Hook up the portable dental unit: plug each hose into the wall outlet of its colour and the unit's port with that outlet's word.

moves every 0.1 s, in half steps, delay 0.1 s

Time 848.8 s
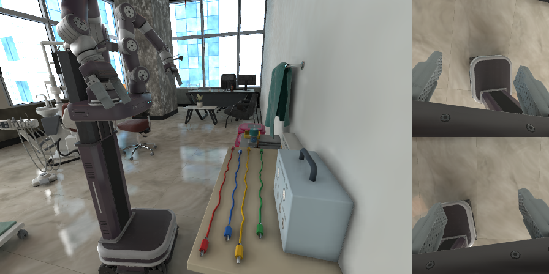C519 R432525397542591497492500400094e393424447 L453519564534591478470488405094e395423539

hold
B502498499
B509493497
B518487493
B526480489
R510504493 B534474487
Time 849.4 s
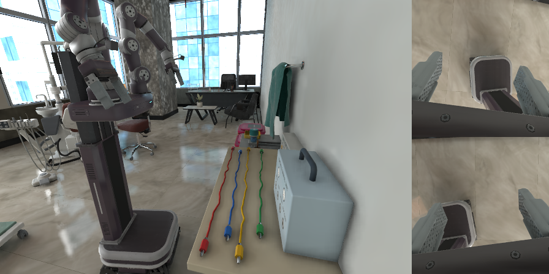C519 R435524393542591496490500400094e396424443 L458519560535591477469488406094e399423536

B540468484
B545464482
B549461481
B552460480
B552459479
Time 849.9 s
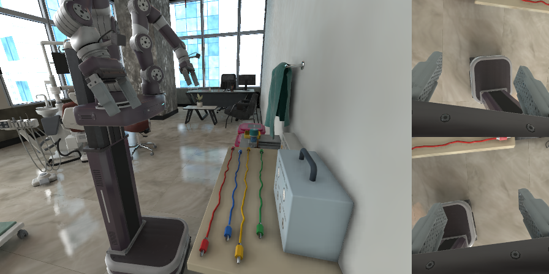C519 R450525368541591493484500401094e414424423 L484519533533591475463488408094e422423515

B551459479
B549461480
B546464482
B541469484
B535473486
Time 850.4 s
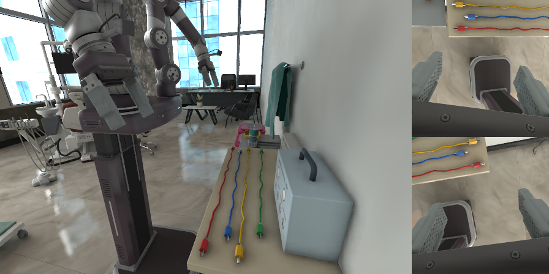C519 R466525339541591491477500403094e433424397 L512519502531591473456489411094e448423488

B527479489
B519486493
B510493496
hold
hold
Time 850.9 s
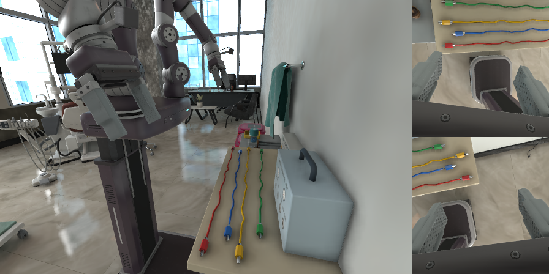C519 R471525327540591489474500404094e442424385 L523519488530591472453489412094e460423475

hold
hold
hold
R512504496496494502460 L513502498503504496460
R521508496492488502460 L522506500505510493460
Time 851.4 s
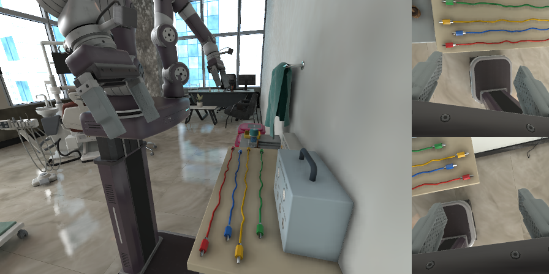C519 R471525328540591489474500403094e442424385 L522519489530591472453489412094e460423475

R536514495486482503460 L537512501512516487460
R548520493482474505469 L550518501516520483473
R558528495480470506500 L557524498519524484500
R561532496479470506500 L559530497520524483500
R560536499478470509500 L558536495523524484500
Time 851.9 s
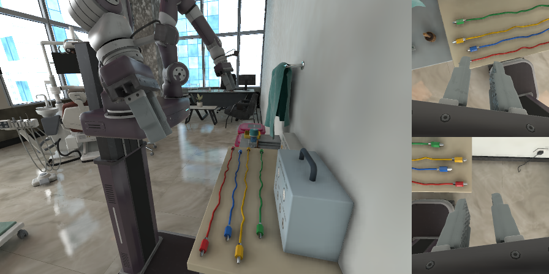C519 R483531327539591484496485401031e444425379 L534524489537590478438506422028e467424479

R560540503479470511500 L556540496525524487500
R560542507480470510500 L554544495526524489500
R559544510481470512500 L553548493527524491500
R558546513480470514500 L547552492528522493500
R555548515481470516500 L545554491529522494500
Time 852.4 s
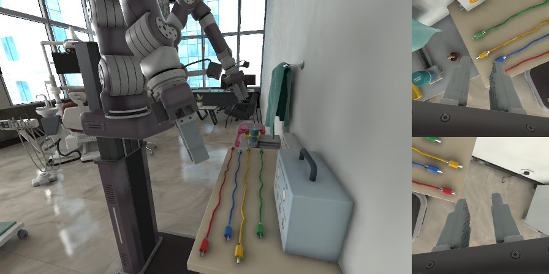C519 R499543329534592478526468409031e453431372 L549536487542590490424529442028e483428483

R551550517481472516500 L540556491529522496500
R550552519481472516500 L536558491530522498500
R548552523482472518500 L533560490530522501500
R546550524482472518500 L530560489530520502500
R544550525483472520500 L526558489531520504500
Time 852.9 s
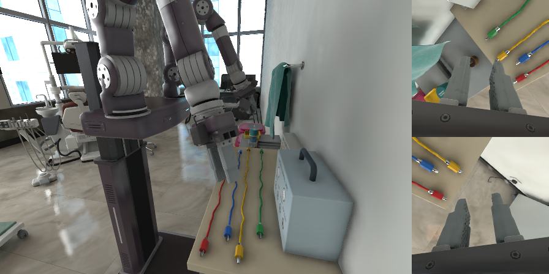C519 R512558334524592470554461426031e470441368 L560552485542591506415542469028e498439480

R540550525483474520500 L522558491530520507500
R536550527483474520500 L520556490530520507500
R532548528483474520500 L516554492530520507500
R528546528484474522500 L513552491530518510500
R528544528482474523500 L512552492531518511500
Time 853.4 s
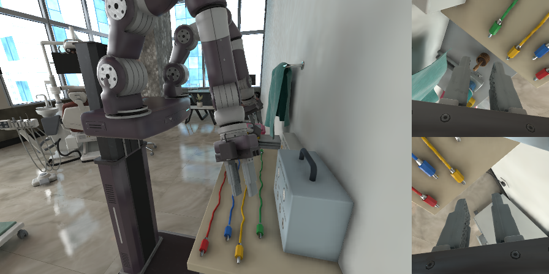C519 R523572341515590460578464448031e491452370 L566568482538589525408540497028e517451472

R526544529482476523500 L510550493529518512500
R524542528484476522500 L508548494529518512500
R519540528484476522500 L505546493529518512500
R517538529482476523500 L503544492529518512500
R516536528483476524500 L502540495528518515500
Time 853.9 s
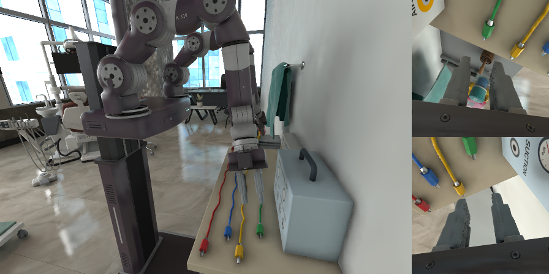C519 R529584349506585448594477473031e507465379 L569582480533584543406526522028e529466461

R515534526483478524500 L502538495528516515500
R513532525482478523500 L499536494528516515500
R512528523484480522500 L497532495526514516500
R507520519489484517500 L498522496520510512500
R502512513492490511500 L499514498513508507500
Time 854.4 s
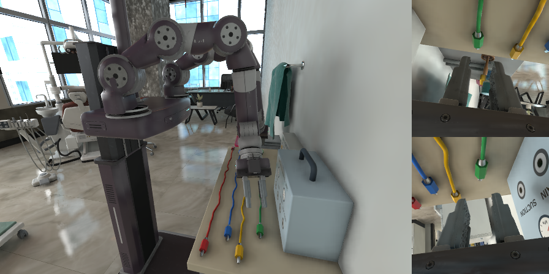C519 R533593356499576435600496495031e515480390 L570593478528576559408504539028e534481451

R499504507496494505500 L496506500
hold
R498500501500500500500 L497498499500500500500
hold
R499498498
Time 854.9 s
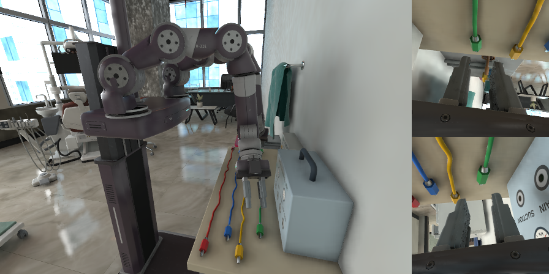C519 R533594357499574433600500498031e516483393 L569594478528574561409500542028e535484449

hold
hold
L498496501
R496496500 L496496502
hold
hold
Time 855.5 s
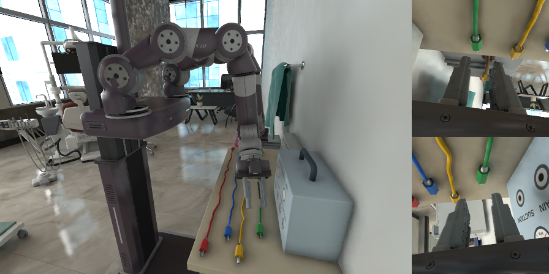C519 R533594357499574433600500498031e516483393 L569594478528574561409500542028e535484449

hold
R502504495496504500500 L505502506504496498500
R505512488491508500500 L512508514507492496500
R508520480488514499500 L519518524511486495500
R510528475485518501500 L524524530514482493500
R506534481487514502500 L520530526513486495500
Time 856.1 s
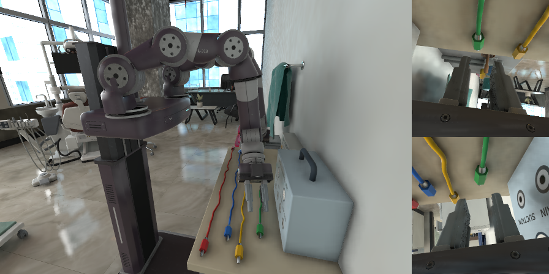C519 R534596354495570429600500492031e518488393 L572596481526570566407500536028e537489450

R503538487491508500500 L511534517510492497500
R499536494496504500500 L504534507505496497500
R497530499 L499530503
R498518501 L497518499
hold
